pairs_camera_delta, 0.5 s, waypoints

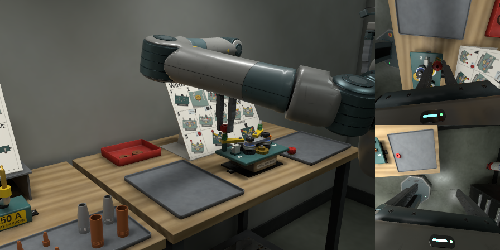R 697 -204 1330, -1 96 28, 89 -12 44, 128. L 126 8 1218, -1 96 29, -78 -19 60, 30. Base. Camera 499, 1 -96 -29

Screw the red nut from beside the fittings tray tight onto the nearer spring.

R: position x=-1 y=+0 z=+0 | L: position x=+0 y=+3 z=+1 rotation rx=-0.8 ry=+66.3 rz=+19.8 grip=-29 | base forward=+0 left=+0 turn_left=+0.0
